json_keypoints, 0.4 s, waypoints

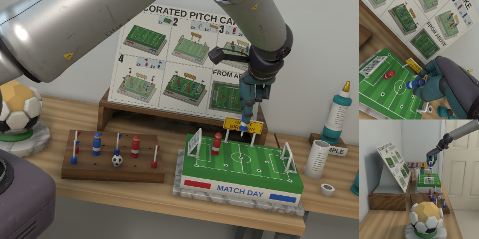R 620 -279 193, 7 -13 -99, 94 34 2, 5, tips 15 33 124, 16 62 125, 7 45 65, -10 42 58, -22 41 52. Camera -269 -376 540, 88 25 -40, 34 -93 15
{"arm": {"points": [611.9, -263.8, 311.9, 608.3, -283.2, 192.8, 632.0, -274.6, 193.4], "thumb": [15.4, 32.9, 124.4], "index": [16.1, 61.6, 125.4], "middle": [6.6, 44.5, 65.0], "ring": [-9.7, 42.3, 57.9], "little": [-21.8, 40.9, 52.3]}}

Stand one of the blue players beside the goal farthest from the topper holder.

{"arm": {"points": [643.4, -334.6, 268.2, 642.5, -352.7, 149.1, 661.6, -347.0, 149.8], "thumb": [16.4, 43.2, 121.6], "index": [17.3, 51.6, 122.5], "middle": [6.6, 45.0, 63.1], "ring": [-10.7, 42.9, 56.6], "little": [-21.6, 41.9, 51.4]}}
